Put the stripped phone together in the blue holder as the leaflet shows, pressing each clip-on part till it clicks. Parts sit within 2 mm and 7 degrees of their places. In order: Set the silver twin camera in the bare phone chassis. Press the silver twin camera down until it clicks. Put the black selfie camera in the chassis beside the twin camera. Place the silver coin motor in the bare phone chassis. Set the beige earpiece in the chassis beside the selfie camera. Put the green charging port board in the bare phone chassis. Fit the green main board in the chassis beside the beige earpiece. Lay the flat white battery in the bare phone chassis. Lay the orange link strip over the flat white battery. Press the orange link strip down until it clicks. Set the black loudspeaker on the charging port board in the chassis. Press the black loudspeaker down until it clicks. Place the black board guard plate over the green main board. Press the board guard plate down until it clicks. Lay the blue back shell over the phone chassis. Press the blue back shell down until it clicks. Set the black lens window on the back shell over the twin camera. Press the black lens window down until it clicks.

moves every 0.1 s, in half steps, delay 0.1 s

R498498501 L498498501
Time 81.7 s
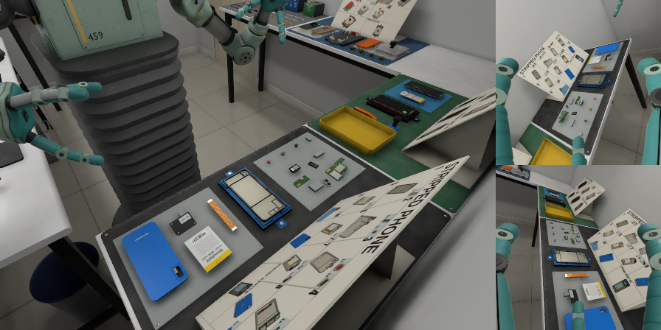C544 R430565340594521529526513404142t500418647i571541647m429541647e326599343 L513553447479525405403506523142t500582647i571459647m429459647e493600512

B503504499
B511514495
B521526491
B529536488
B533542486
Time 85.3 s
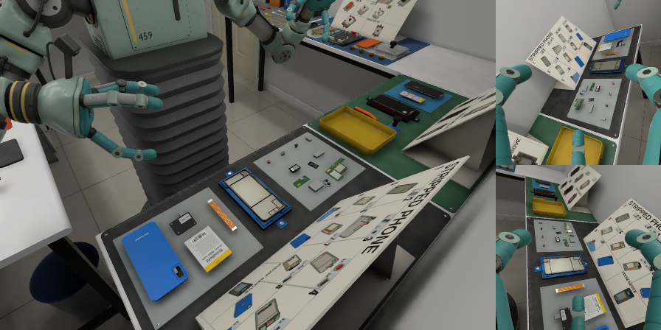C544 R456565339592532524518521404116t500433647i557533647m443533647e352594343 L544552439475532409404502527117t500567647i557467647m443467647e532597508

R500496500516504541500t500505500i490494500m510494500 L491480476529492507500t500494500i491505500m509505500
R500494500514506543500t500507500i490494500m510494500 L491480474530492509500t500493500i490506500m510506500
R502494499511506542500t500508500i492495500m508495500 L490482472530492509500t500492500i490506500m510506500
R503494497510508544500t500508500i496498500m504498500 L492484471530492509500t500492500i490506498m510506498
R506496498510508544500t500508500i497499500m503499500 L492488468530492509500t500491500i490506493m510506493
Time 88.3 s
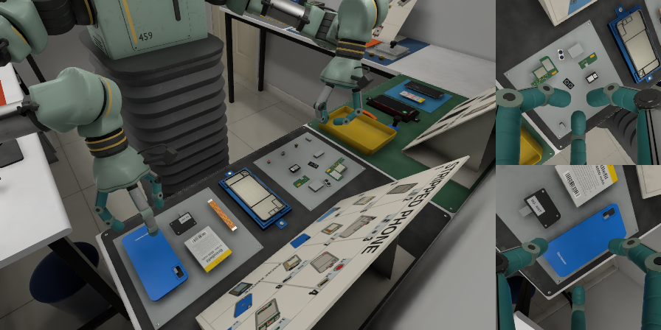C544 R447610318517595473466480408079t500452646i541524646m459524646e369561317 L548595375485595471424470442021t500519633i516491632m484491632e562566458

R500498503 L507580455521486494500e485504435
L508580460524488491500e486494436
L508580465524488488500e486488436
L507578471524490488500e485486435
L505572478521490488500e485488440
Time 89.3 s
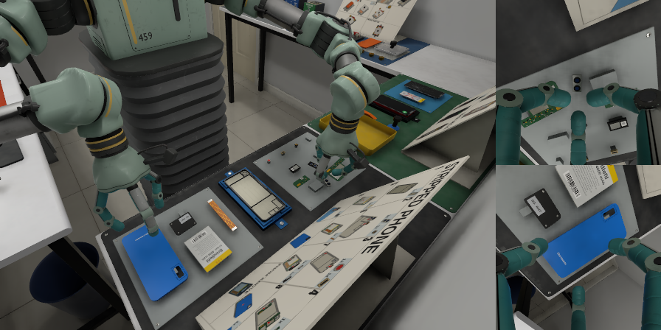C544 R447610318517595473466480408079t500452646i541524646m459524646e369561317 L551626363499600499432499427021t500519633i516491632m484491632e556565435

hold
hold
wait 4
R500494503 L498496504
hold
hold
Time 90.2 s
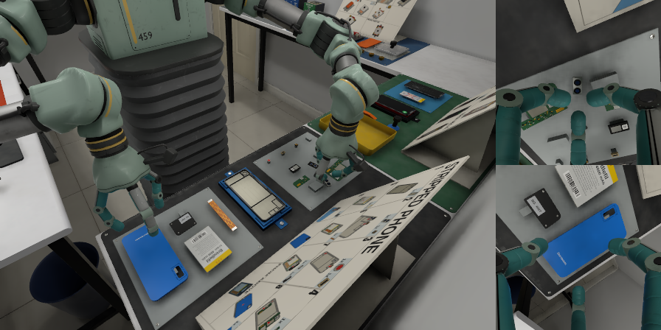C544 R447610318517595473466480408079t500452646i541524646m459524646e369561317 L551626363500600500432500426021t500519633i516491632m484491632e556564434

hold
L500496503
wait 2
L502496490493500498500
L508496478485500494500
L512498467478500492500
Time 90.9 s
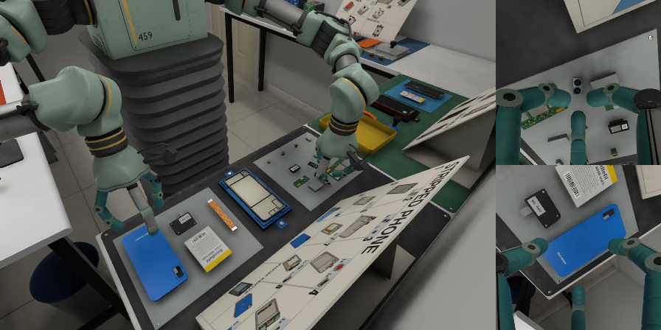C544 R447610318517595473466480408079t500452646i541524646m459524646e369561317 L551626362500600498432499426021t500519633i516491632m484491632e556564434

L513500466475500492500
L509510477
L504518489
L502520499
L498518501
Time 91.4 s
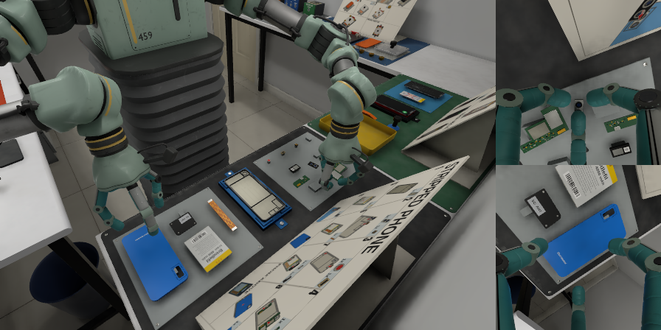C544 R447610319517595473466480408079t500452646i541524646m459524646e369561317 L554628356504599486432493427021t500519633i516491632m484491632e555568435

L498512504e499502498
L498508504e501496494
L501504502e501494494
L503500497
L506500495
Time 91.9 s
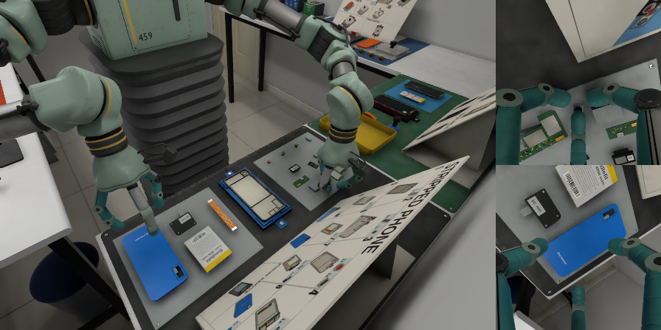C544 R447610319517595473466480408079t500452646i541524646m459524646e369561317 L554631356505599486432493427020t500519633i516491632m484491632e555568435

R500498503 L506498492
L506498492m499499501
L506498492
L506498492
L505498493
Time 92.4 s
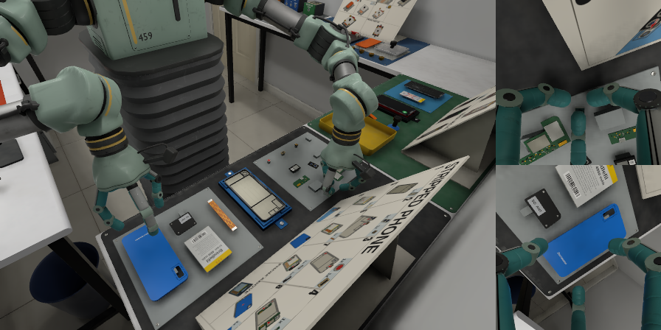C544 R447610319517595473466480408079t500452646i541524646m459524646e369561317 L555631354504599486432493427021t500519633i516491632m484491632e555568433

L505500496
L502498499
L501496502m499500501
L500492500
L501486502
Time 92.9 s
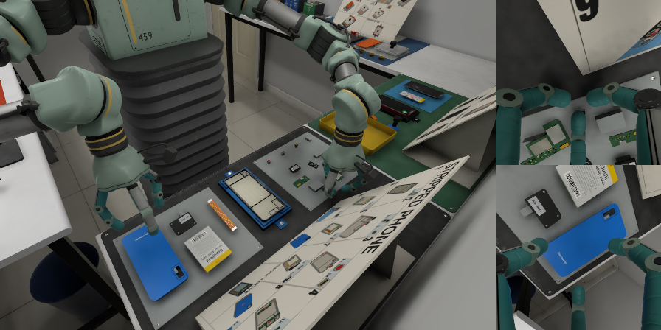C544 R447610319517595473466480408079t500452646i541524646m459524646e369561317 L556630353505599486432493427021t500519633i516491632m484491632e554567432

L500482503
Lm501500500
hold
L498496501
hold
hold
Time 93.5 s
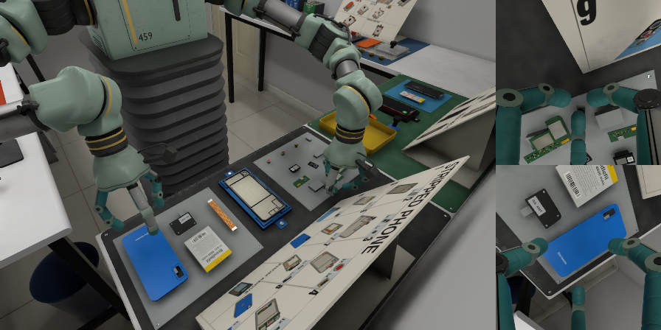C544 R447610319517595473466480408079t500452646i541524646m459524646e369561317 L556628353505599486432493427021t500519633i516491632m484491633e555566432

L500486503t500502500i502499500m498499500
L498478504
L496476514507500502500
L493484524517502504500
L491492530524502507500
L490498532524502507500
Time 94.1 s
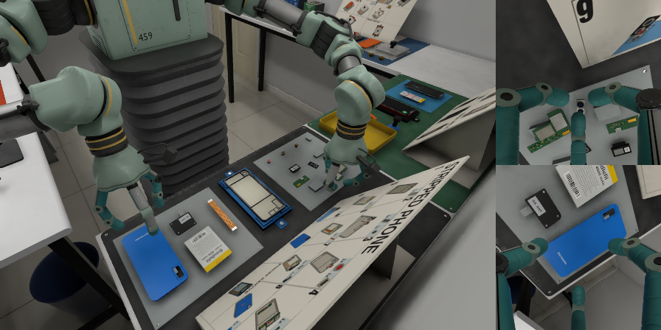C544 R447610319517595473466480408079t500452646i541524646m459524646e369561317 L556625355504599489432495427025t500521633i518490633m482490633e556563432

L492500522517502504500
L496500514
hold
hold
hold
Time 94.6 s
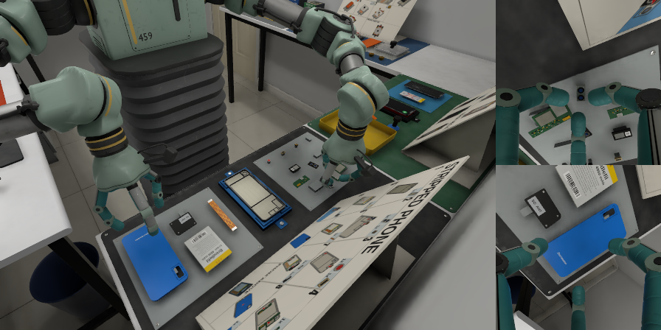C544 R447610319517595473466480408079t500452646i541524646m459524646e369561317 L554626359500600500431501428025t500521633i518490633m482490633e555561430

L497496505t500497499i498501499m502501499
L494496508500498500500t500493496i492504495m508505495
L492498512t500497499i497501499m503502499
L492498512498498501500t500495497i493504496m508504495
Lt500501501i500500501m500500501
Lt500497499i495503498m505503498
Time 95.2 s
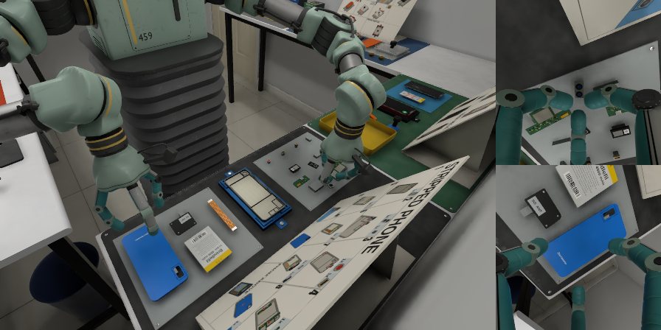C544 R447610319517595473466480408079t500452646i541524646m459524646e369561317 L553626360500600500432501427013t500516631i512492630m488493630e556561431

Lt500503503i504498504m496498504
Li504498503
hold
Lt500501500
L502498506505500496500
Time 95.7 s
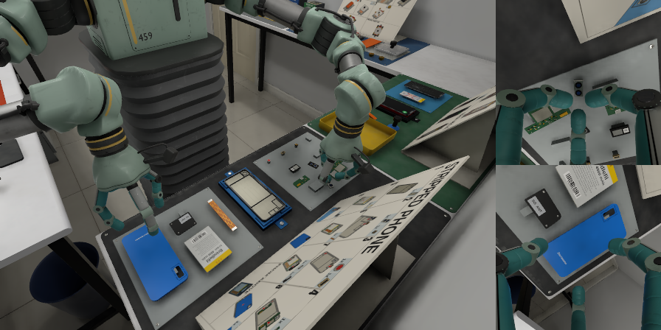C544 R447610319517595473466480408079t500452646i541524646m459524646e369561317 L553626361500600500432500427017t500517633i514492632m486492633e556561431

L508498509511500491500
L514498511514500486500
L517498512517500483500
L514504511516500485500
L508514506
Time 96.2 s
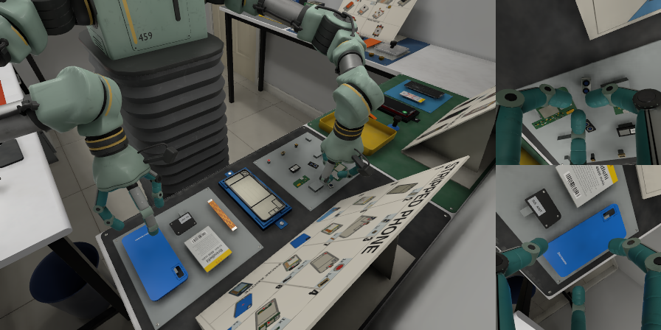C544 R447610319517595473466480408079t500452646i541524646m459524646e369561317 L555626362506600507432510427018t500518632i514491632m486492633e555559428

L502522506
L500522503
L500516503
L498510501
hold
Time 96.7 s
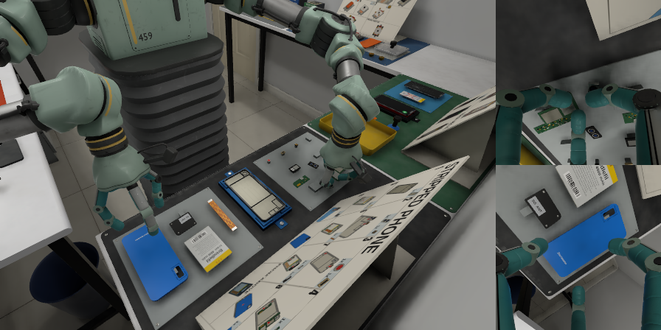C544 R447610319517595473466480408079t500452646i541524646m459524646e369561317 L556630363510599512433516428018t500518632i514491632m486492633e554560426

L499502498
L500500497
L502500493
L504498492t500501502
L505498491
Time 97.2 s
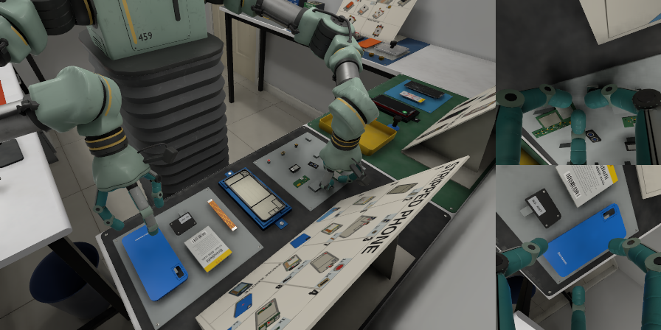C544 R447610319517595473466480408079t500452646i541524646m459524646e369561317 L556631362510599512433516428017t500517631i514491632m486492633e553560425

L505498493
Lt500502502
hold
L500494503
L501490504t500503502
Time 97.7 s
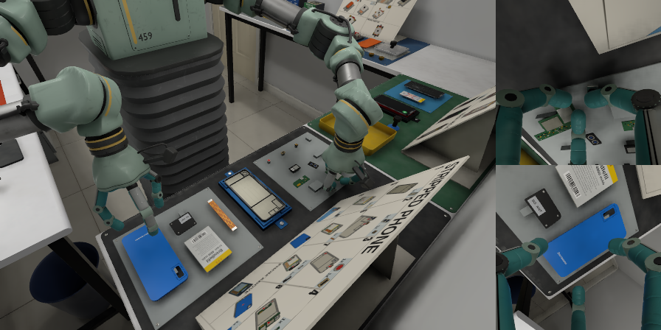C544 R447610319517595473466480408079t500452646i541524646m459524646e369561317 L557631360510599512433515428017t500516632i514491632m486492633e552560423

L501484504
L500484503t500501500
Lt500499499
hold
hold
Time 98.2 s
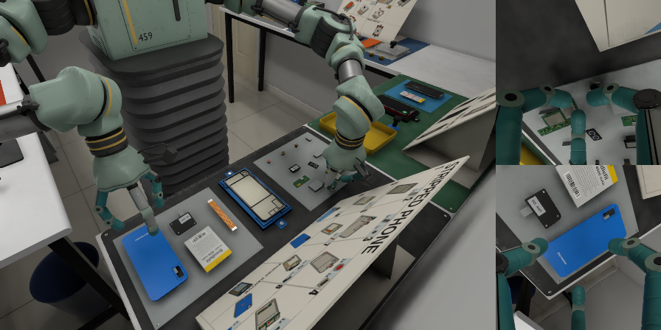C544 R447610319517595473466480408079t500452646i541524646m459524646e369561317 L557629360510599512433516428018t500518633i514491632m486492633e553559424

hold
L500488503t500503500i503498501m497498500
L498478501
L494476499494500505500i503499500
L486482496487500513500
L482492494483498517500
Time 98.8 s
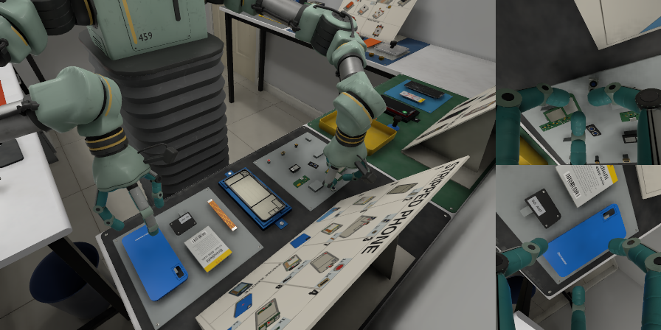C544 R447610319517595473466480408079t500452646i541524646m459524646e369561317 L557626360510599511432515428024t500521633i517490633m483490633e553557424

L482498494483498517500m499500500e503530523
L487500497486498511500e501526517
L494500499492500506500
hold
L498498501
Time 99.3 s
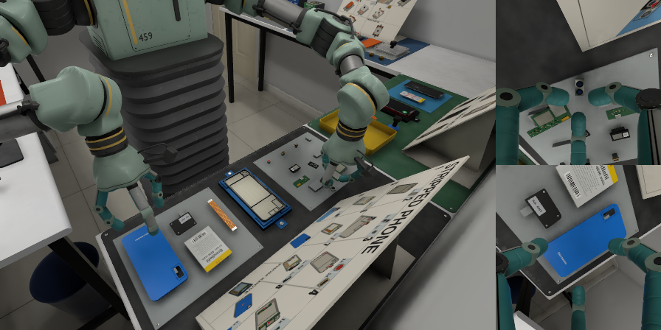C544 R447610319517595473466480408079t500452646i541524646m459524646e369561317 L554626359500600500432501426025t500521633i518490633m482490633e555561429

hold
hold
L498508501
L498520501
L497528503
L497526503
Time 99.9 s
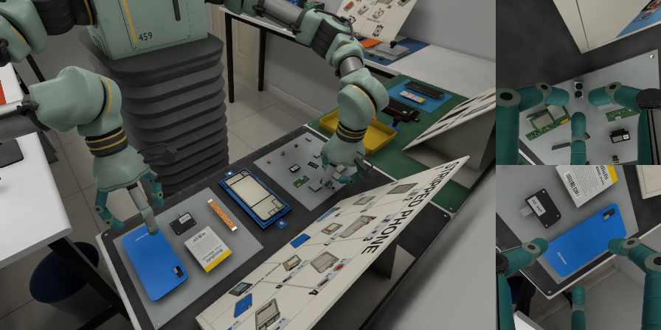C544 R447610319517595473466480408079t500452646i541524646m459524646e369561317 L554627358500600500432500426025t500521633i518490633m482490633e554562429

L498520501
L500512503
L500506503
hold
hold
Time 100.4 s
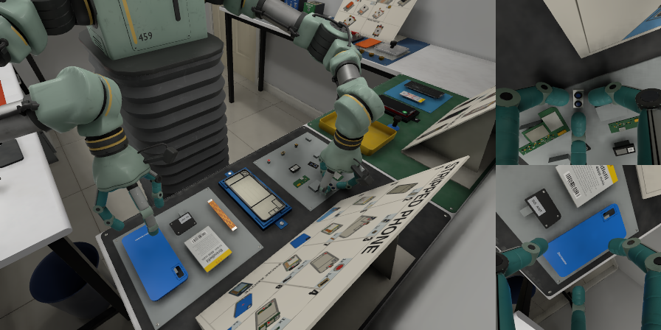C544 R447610319517595473466480408079t500452646i541524646m459524646e369561317 L554632358500600500432500426025t500521633i518490633m482490633e553565428

hold
Lt500495500i496502500m504502500
Lt500494500i491505500m505503500
Li496502500m505503500
Lt500496500i495502500m505503500
Lt500500499i499500499m501500499
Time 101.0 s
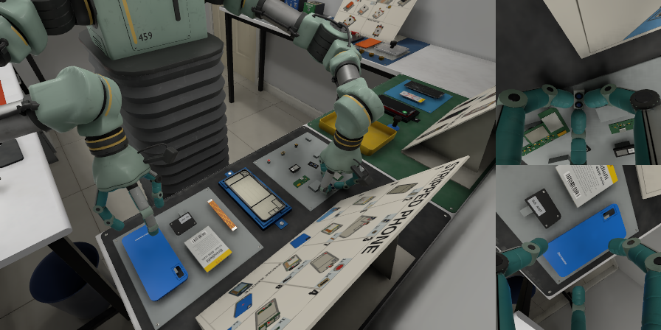C544 R447610319517595473466480408079t500452646i541524646m459524646e369561317 L554632358500600500432500426014t500516633i512493633m486492633e553565428

Lt500499498i496503497m503501497
hold
Lt500497499i496503498
Lt500497499m502501500
hold
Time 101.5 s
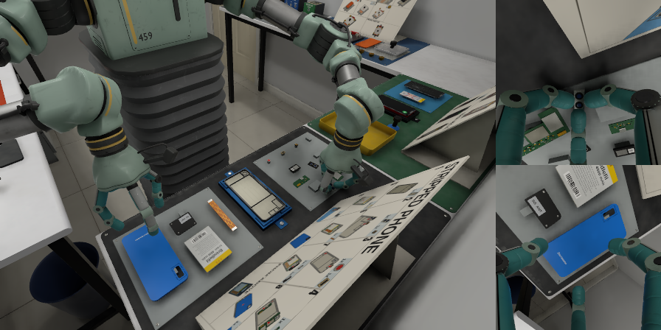C544 R447610319517595473466480408079t500452646i541524646m459524646e369561317 L554632358500600500432500426012t500516633i512493633m488493631e553565428

Lt500497498
hold
hold
L500492503
L500486503
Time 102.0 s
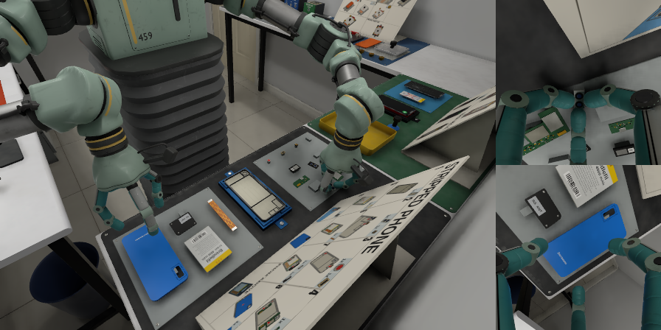C544 R447610319517595473466480408079t500452646i541524646m459524646e369561317 L554632358500600500432500426012t500516633i511493633m489493632e553565428

L500478503i496504497
L497472503497500500500
L485468497486496493500
L465466492475490485500
L435472481468482483500
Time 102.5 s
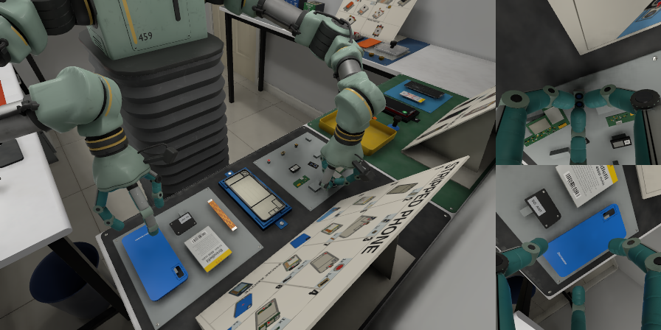C544 R447610319517595473466480408079t500452646i541524646m459524646e369561317 L553628358501600498433499426012t500516633i511493633m489493632e555563430

L407478468467476488500e496510498
L386484459476470499500i497504497m500501500e484498464
L377486454485468507500e474482436
L377488451501468514500e456486415
L384492453515470519500
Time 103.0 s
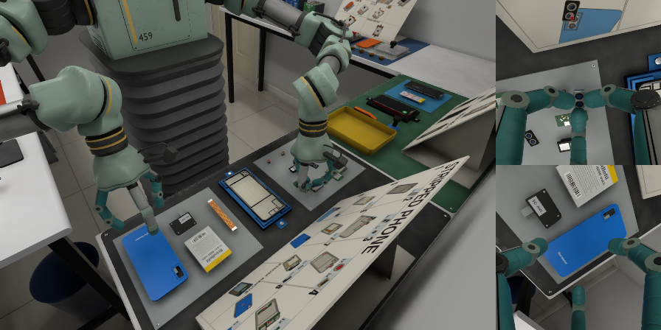C544 R447610319517595473466480408079t500452646i541524646m459524646e369561317 L535624350510597480446488416011t500516633i511493633m488494633e554564428

L409500461528474518500
L436504472534482516500
L466504487527490511500
L485500497
hold
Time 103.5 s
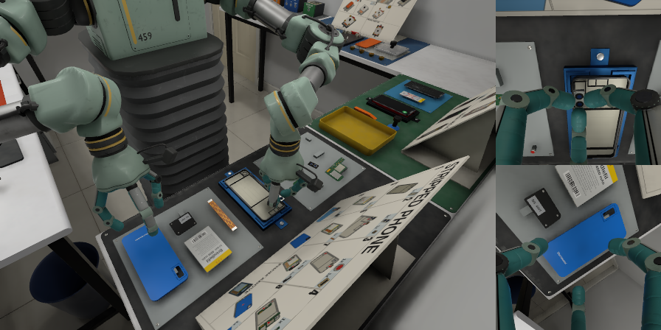C544 R447610318517595473466481408079t500452646i541524646m459524646e369561317 L516624342500600498462498407012t500516633i511493632m488494633e541561410

hold
hold
hold
L503506503499504498500
L504514505499508498500
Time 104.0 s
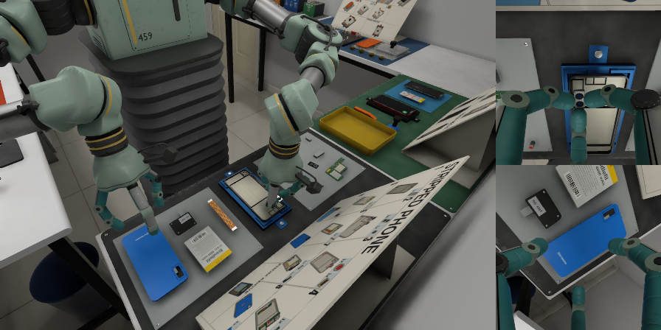C544 R447610319517595473466480408079t500452646i541524646m459524646e369561317 L516624343499600500463500407012t500516633i511493633m488494633e541561409

L502518506
L502516506500504500500
Li498504498m501500500
L500504503
hold
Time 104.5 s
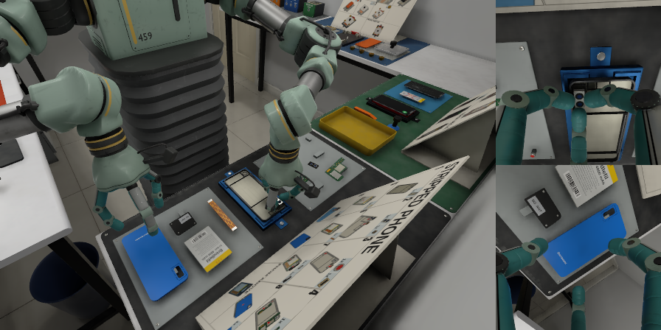C544 R447610319517595473466480408079t500452646i541524646m459524646e369561317 L516628343500600500460500409012t500516633i511493633m488494633e541562409

hold
L500498503
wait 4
L501498504
hold
hold
Lt500499499i499502499
Lt500501500i499500500
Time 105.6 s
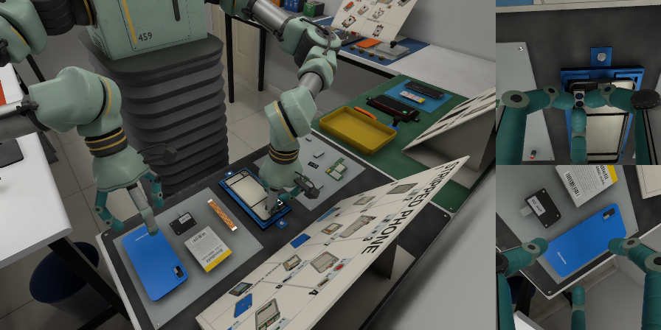C544 R447610319517595473466480408079t500452646i541524646m459524646e369561317 L516628343500600500459500409012t500516633i511493633m488494633e540563409

Lt500502500i501499500m499499500
Lt500503500i503498500m497498500
Lt500504500i506497500m494497500
Lt500502500
Lm497498500
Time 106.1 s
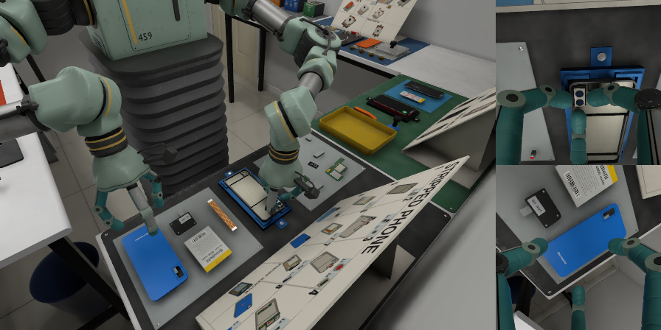C544 R447610319517595473466480408079t500452646i541524646m459524646e369561317 L516628343500600500459500409020t500520633i515491633m485492633e540563409

hold
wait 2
L500490503
L501486502499500498500
L508484494493500495500
L513488484487500490500
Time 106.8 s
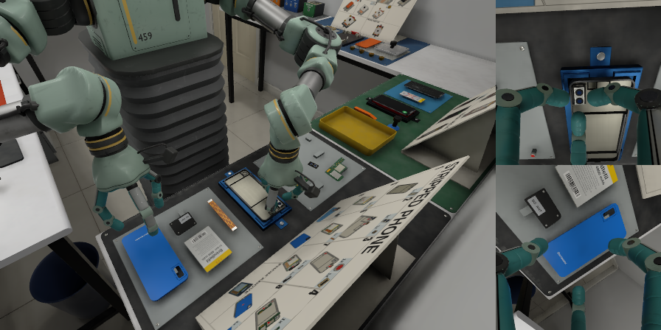C544 R447610319517595473466480408079t500452646i541524646m459524646e369561317 L516627343500600500459500409023t500520633i517490633m483490633e541562409

L518490478481500487500
L517494476479500486500
L513502484484500490500e501500502
L505512493e499500498
L501518502
